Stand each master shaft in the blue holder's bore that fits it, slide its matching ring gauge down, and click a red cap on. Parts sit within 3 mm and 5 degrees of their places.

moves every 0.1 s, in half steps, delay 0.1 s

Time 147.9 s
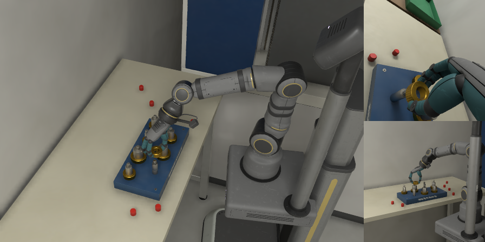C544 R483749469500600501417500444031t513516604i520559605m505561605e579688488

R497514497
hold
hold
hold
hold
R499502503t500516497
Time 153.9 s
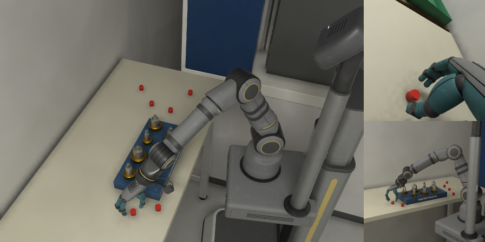C544 R466775433500600500409500460040t513513605i520566606m505565606e547695488

Rt500500499i500499500m500499500
Rt500505499i500497499m500497499
Rt500502500i500498500m501499500
Rt500503500i500497500m500497500
Rt500500501i500499500m500498500
Rt500504500i500495500m500495500
Rt500504500i500495500m500495500
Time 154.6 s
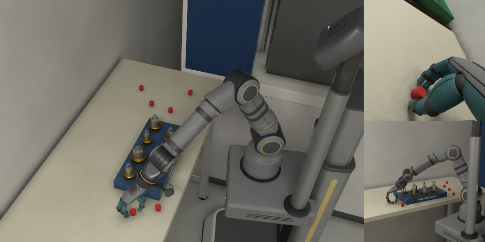C544 R466778433500600500409500460030t513518604i520560605m505560605e546695487

Rt500505500i500495500m500495500
Rt500505500i500495500m500495500
Rt500504500i500495500m500495500
Rt500504500i500495500m500495500
Rt500505500i500495500m500495500
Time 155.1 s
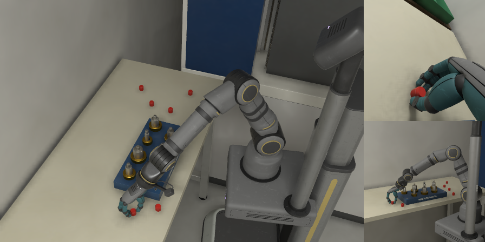C544 R466778433500600500409500460017t513524605i520553605m505553605e546695487

Rt499500500i500494500m500500499
Rt500502499i500497500m500498499
Rt500510497i499496498m500495497
Rt502519494i498494497m500491497
hold
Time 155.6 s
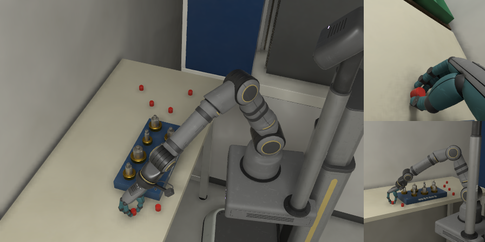C544 R466778433500600500409500460013t513524605i520549606m505551605e546695487

hold
R501476508t501515495m499491496
R505452517
R518426540503502501500
R528414564502504499500
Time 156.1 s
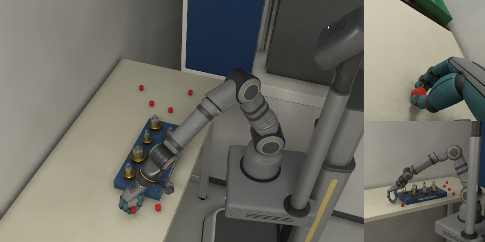C544 R466775434500600500408500460011t513526604i520549605m505551606e547694488

R538414586500506500500t501516495m500490496
R543424599t501518494i499492497m500489495
R545436603500504500500t502520493m499488495
R544444601502504499500t502521492i498491496m499488494
R539456590502506499500i498492497
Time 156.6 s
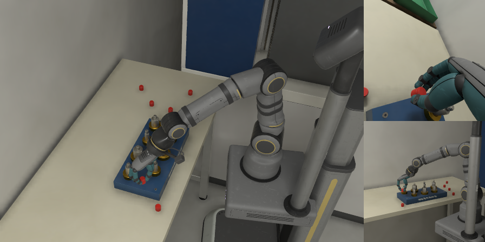C544 R474758452499600500407499463010t513527604i520548605m506551606e568688490

R534468577
R525484557
R515498539499502498500
R507504521t500517494i499493498m499489495
Rt500514495i499495498m499490496
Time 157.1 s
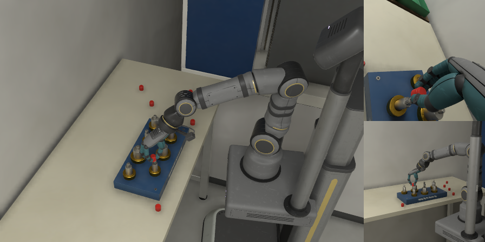C544 R481752467499600500406499465010t514527604i520548605m506551606e581688487

hold
hold
hold
R501502502
R501506502
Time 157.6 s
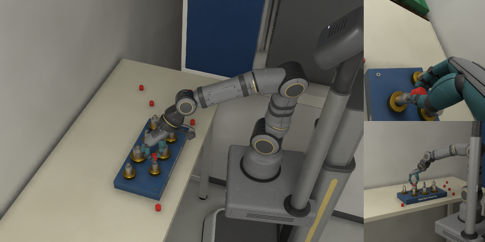C544 R481752468500600500406500466010t514526604i520548605m506551606e581688487

R501508502
R500510500
R498512501
R498512501
R499512503
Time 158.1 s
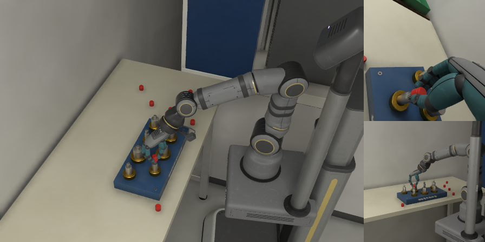C544 R482754468500600500406500466010t514527604i520548605m506551606e581688487

R501512502
R499512503
R498512501
R498512501
R500512500
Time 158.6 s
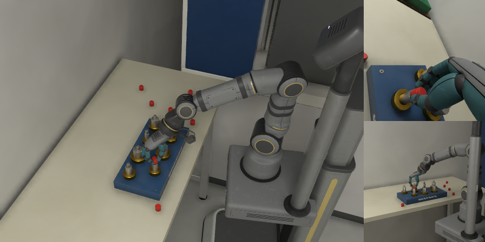C544 R481757468500600500406500466010t514527604i520548605m506551606e580688488

R501512502
R499514503t499517494m499489494
R499514503t500519493i499494498m499488494
Rt500521492i498493498
hold
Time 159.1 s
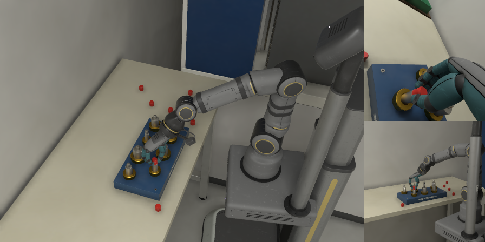C544 R481758468499600500406499466010t514526604i520548605m506550605e579688488

hold
R499510503t500511497i500497499m499494498
R499508503t500499500i501500500m500499500
R499502503i501501500m500501500
R499496498t500499500i500502500m501502500
R502496480t500499500i500503500m500502500
R505502456500498500500t500498500i500503500m500503500
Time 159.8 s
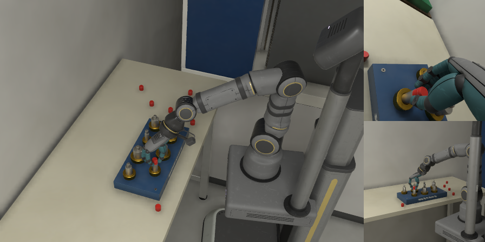C544 R482758468500600500406500466014t514524604i521549605m506552605e579688488

R509512422500488500500t499491500i500510500m500509500
R512520399500476500500t499493500
R513526390500468500500t499496500i500508500m500506500
R513532394500468500500
R511538415497472499500
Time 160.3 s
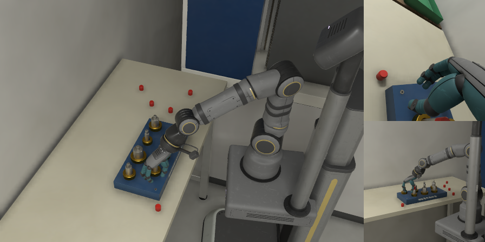C544 R484761451500600501410500455030t513518604i520559605m506561605e576688488

R507542436497476499500
R505540463498482501500
R503534481500488500500
R501522493
hold
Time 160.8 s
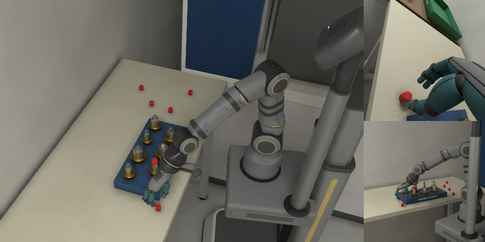C544 R486769438500600501419500441031t513518604i521561605m506561605e567688490

hold
hold
R499514503498500501500
R497530503
R497540503
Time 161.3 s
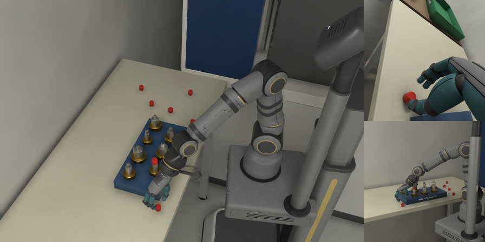C544 R486772437500600500420500440031t513518604i521561605m506561605e565688490

R497538503
R499526503
hold
hold
hold
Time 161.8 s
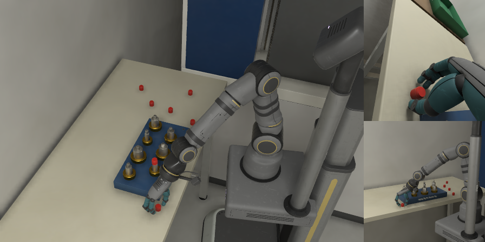C544 R485778438500600500420500440031t513518604i521561605m506561605e561689491

Rt500503500i499498500m500497500
Rt500506500i499496500m500495500
Rm500495500
Rt500505500i500496500m500495500
Rt500504500i500496500m500495500
Rt500504500i500496500m500495500
Rt500504500i500496500m500495500
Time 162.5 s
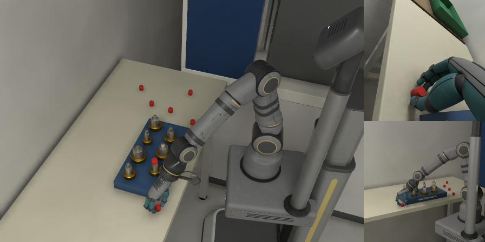C544 R485778438500600500420500440018t513524605i520556605m506555605e561689491

Rt500499500i500496500m500499500
Ri500496500
Rt500503499i500501500m500498499
Rt501512497i500498499m499494498
Rt502519494i499495498m499491497
